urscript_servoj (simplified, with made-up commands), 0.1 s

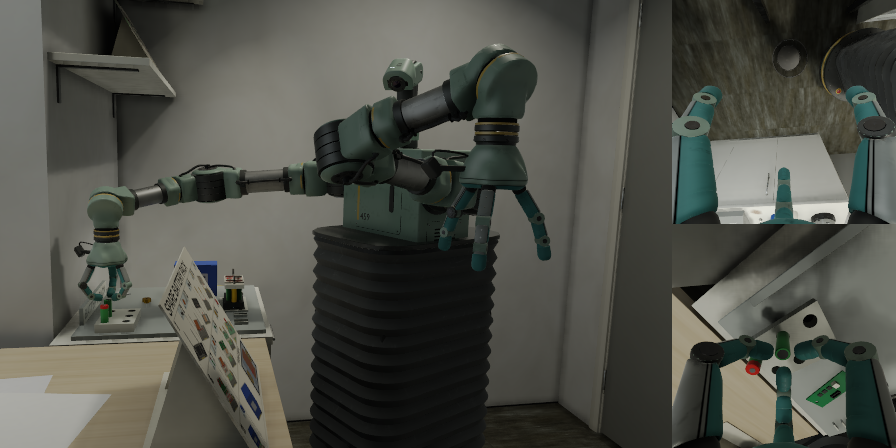R joints 84 43 -95 51 -117 96 -24, 606 -437 78, 0 0 -100, -100 -4 0, 26, tips 0 -21 133, 18 10 133, -18 10 133. L joints 99 1 65 106 17 143 101, 330 501 334, 0 0 -100, 0 -100 0, 142, tips 0 82 147, 71 -41 147, -71 -41 147. Torso joints 321. Base. Camera 971 996 470, -59 -79 -13, -80 60 3
right: servoj([1.4692, 0.7504, -1.6618, 0.8884, -2.0367, 1.6743, -0.4115])
right: rq_move(208)
right: set_thumb([0.000, -0.021, 0.133])
right: set_index([0.018, 0.010, 0.133])
right: set_middle([-0.018, 0.010, 0.133])
left: servoj([1.7337, 0.0240, 1.1393, 1.8566, 0.3010, 2.4944, 1.7643])
left: rq_move(0)
left: set_thumb([0.000, 0.082, 0.147])
left: set_index([0.071, -0.041, 0.147])
left: set_middle([-0.071, -0.041, 0.147])
set_torso([0.321])
set_base([0.000, 0.000, 0.0000])

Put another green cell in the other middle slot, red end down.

right: servoj([1.4419, 0.7451, -1.6540, 0.8786, -2.0325, 1.6457, -0.4034])
right: rq_move(227)
right: set_thumb([0.000, -0.015, 0.133])
right: set_index([0.013, 0.007, 0.133])
right: set_middle([-0.013, 0.008, 0.133])
set_base([0.000, 0.000, 0.0001])
